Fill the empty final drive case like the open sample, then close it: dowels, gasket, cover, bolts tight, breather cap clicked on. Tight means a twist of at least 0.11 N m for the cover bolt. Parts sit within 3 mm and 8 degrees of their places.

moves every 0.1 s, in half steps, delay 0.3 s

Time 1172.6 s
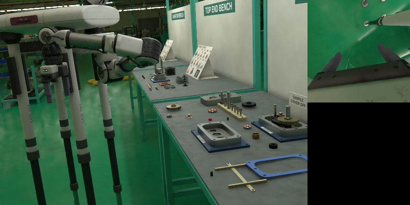C514 R404562545500600500525500597110e491526550

hold
hold
hold
B501500500
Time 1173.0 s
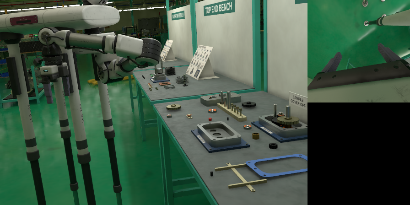C514 R404562544500600500525500597110e491526549

B508497500
B519493500
B525491500
B520493500
hold
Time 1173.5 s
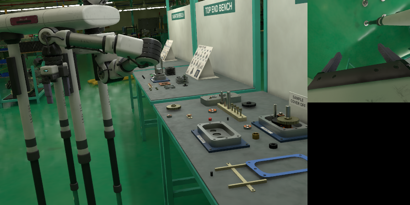C514 R405562543501600500525500597110e494526547

hold
hold
hold
hold
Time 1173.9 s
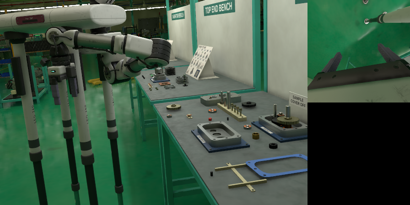C514 R412562538500600500525500597110e499526544

hold
hold
B497501500
B488504500
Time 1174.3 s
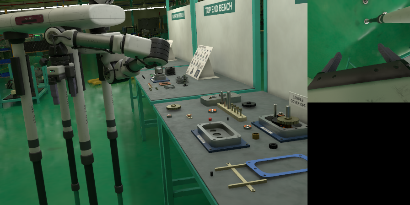C514 R412562538500600500525500597110e499526544

B478507500
B477507500
B487504500
hold
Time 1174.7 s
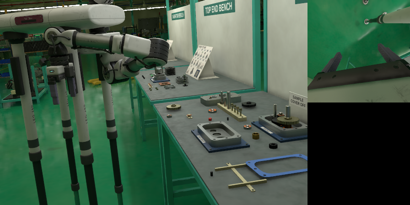C514 R409562540500600500525500597110e495526547

hold
hold
hold
hold
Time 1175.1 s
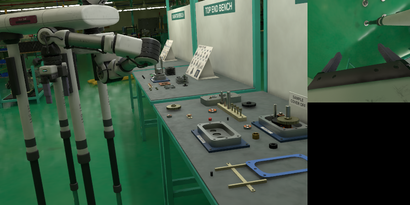C514 R404562543500600500525500597110e491526549

hold
B503499500
B511495500
B519491500
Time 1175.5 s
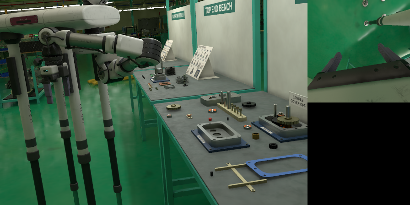C514 R405562543500600500525500597110e492526548

B519491500
B511495500
hold
hold
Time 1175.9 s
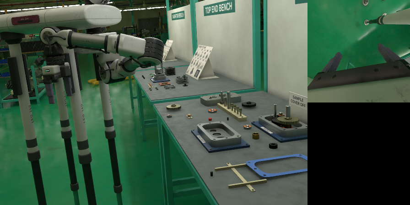C514 R408562540500600500525500597110e495526545

hold
hold
hold
hold
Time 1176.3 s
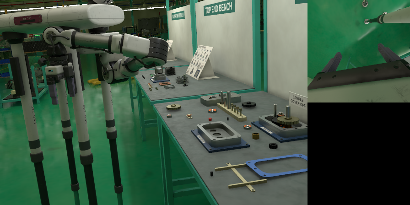C514 R410562538500600500525500597110e498526544

B504499500
B513495500
B522491500
B523490500
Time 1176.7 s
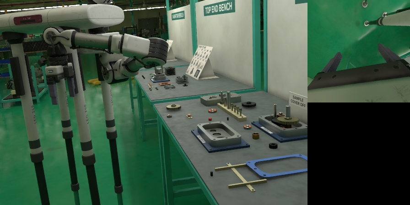C514 R410562538500600500525500597110e498526544

hold
hold
hold
hold
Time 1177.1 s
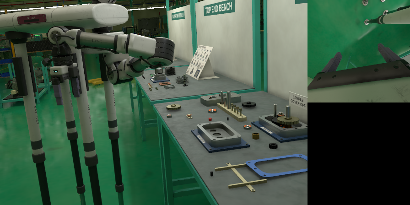C514 R418562532500600500525500597110e505526538

hold
hold
hold
hold
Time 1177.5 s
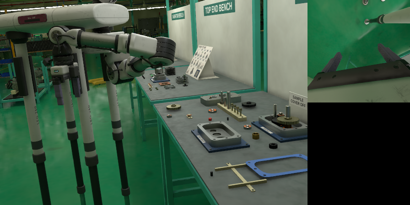C514 R417562533500600500525500597110e504526538

hold
B497501500
B489506500
B480510500
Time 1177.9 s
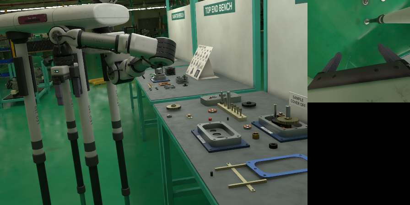C514 R417562533500600500525500597110e504526538

B480510500
B489506500
hold
hold
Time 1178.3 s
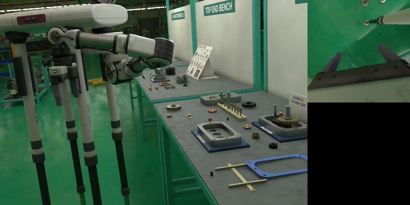C514 R413562537500600500525500597110e499526543

hold
hold
hold
hold
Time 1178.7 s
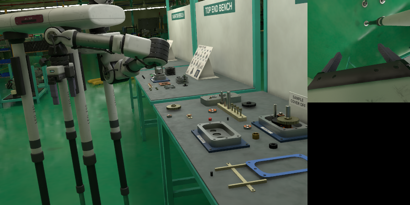C514 R412562538500600500525500597110e499526544

hold
hold
B504498500
B513494500
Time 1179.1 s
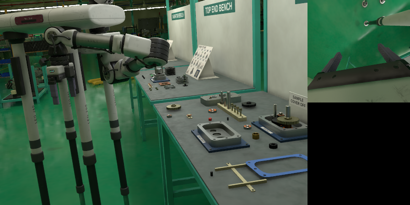C514 R411562538500600500525500597110e499526544

B520490500
B520491500
hold
hold
hold
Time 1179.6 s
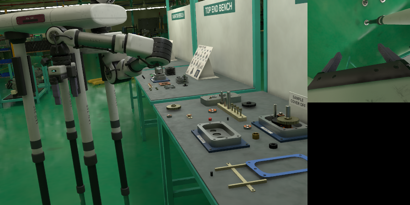C514 R415562535500600500525500597110e502526540

hold
hold
hold
hold
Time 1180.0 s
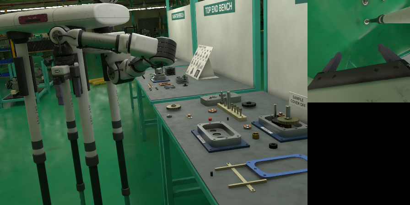C514 R417562534500600500525500597110e505526539

hold
hold
B496502500
B486505500
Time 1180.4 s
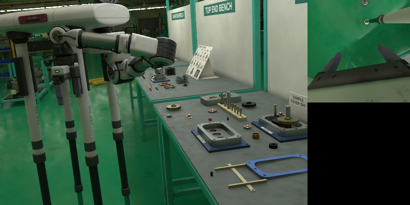C514 R417562533500600500525500597110e505526539

B478508500
B479508500
B489504500
hold
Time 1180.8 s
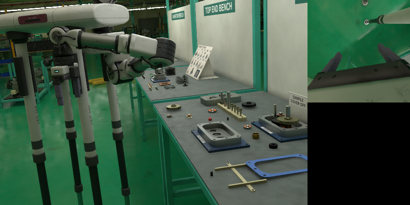C514 R415562535500600500525500597110e500526542

hold
hold
hold
hold
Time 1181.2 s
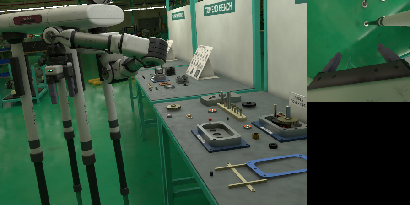C514 R411562538500600500525500597110e498526544

hold
B501499500
B509497500
B518493500
